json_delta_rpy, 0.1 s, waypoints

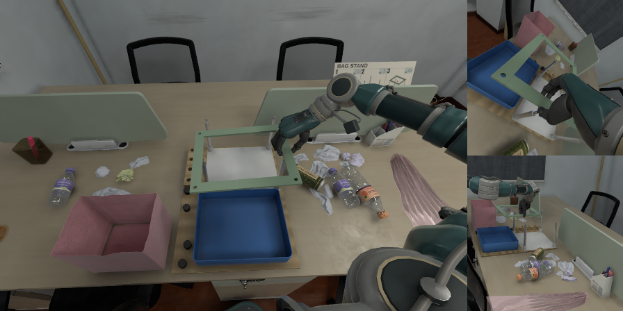R 436 -360 1011, 2 1 -100, 34 94 1, 23, tips 14 30 123, 22 68 125, 4 68 126, -10 43 56, -22 42 51. Base. Head -24 49. Camera 123 -38 1469, 60 -26 -76, -41 -91 0

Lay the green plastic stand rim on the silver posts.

{"arm": {"position": {"x": 49.5, "y": -23.7, "z": -2.0}, "rotation": {"roll": -0.2, "pitch": 0.3, "yaw": -1.8}, "grip": 0.09, "thumb": {"thumb_x": 4.6, "thumb_y": 34.0, "thumb_z": -15.8}, "index": {"index_x": -1.6, "index_y": -21.1, "index_z": -7.8}, "middle": {"middle_x": 1.0, "middle_y": -22.0, "middle_z": -11.0}, "ring": {"ring_x": 0.7, "ring_y": -0.6, "ring_z": -0.2}, "little": {"little_x": 0.7, "little_y": -0.8, "little_z": 0.7}}}
